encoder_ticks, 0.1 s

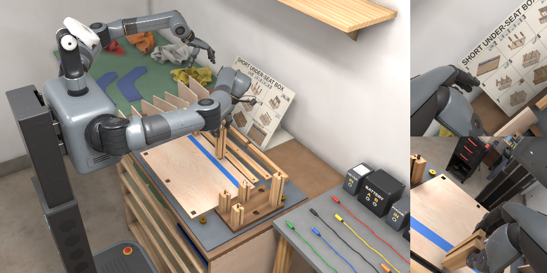R joints 87 34 -82 66 123 -107 -131, 559 -97 173, 1 1 -100, -100 -3 -1, 26, tips 17 24 123, 25 67 124, 6 66 124, -13 42 56. L joints 77 71 -66 73 -95 59 -164, 694 268 289, 0 1 -100, -100 10 0, 96, tips 17 13 122, 29 -106 123, 6 -107 125, -18 -107 121. Torso joints 708. Base. Camera -204 -1165 1196, 42 66 -62, 84 -54 1
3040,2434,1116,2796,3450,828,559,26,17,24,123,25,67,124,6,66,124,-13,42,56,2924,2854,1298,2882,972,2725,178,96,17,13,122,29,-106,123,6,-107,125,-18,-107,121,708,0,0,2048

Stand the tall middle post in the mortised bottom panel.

3034,2429,1115,2791,3443,831,555,11,19,56,111,24,51,119,6,50,117,-13,43,56,2924,2854,1298,2882,972,2724,178,96,17,13,122,29,-106,123,6,-107,125,-18,-107,121,708,0,0,2048
